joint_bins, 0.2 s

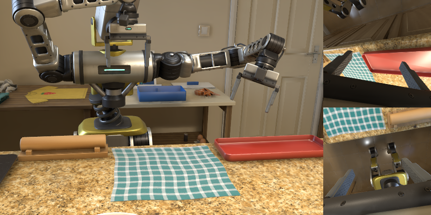R joints 133 10 -84 95 -46 98 -90, 277 31 257, 0 0 -100, 0 -100 0, 110. L joints 61 99 -44 102 119 -94 -23, 338 431 127, 15 -38 -91, 56 79 -24, 110. Torso joints 370. Base. Camera 1312 -84 415, -94 21 -28, 21 98 2

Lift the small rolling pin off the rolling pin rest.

128 128 128 128 128 128 128 255 145 111 108 127 120 128 106 255 128 128 128 128
